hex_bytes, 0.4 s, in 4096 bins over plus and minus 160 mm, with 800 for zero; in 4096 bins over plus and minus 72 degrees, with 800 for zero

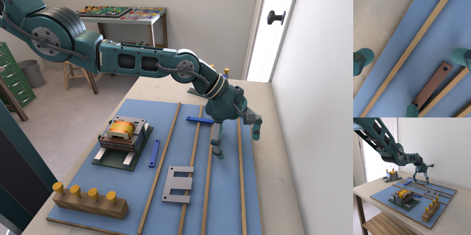R 138 407 393, 25 96 -7, -96 26 11, 106, tips 0 -62 153, 54 31 153, -52 30 153. Base. Camera 455, -2 64 77, 100 3 0

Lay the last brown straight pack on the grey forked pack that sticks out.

78C8297D97FE7BF80A46E8008008008008008007E48057FE800800800
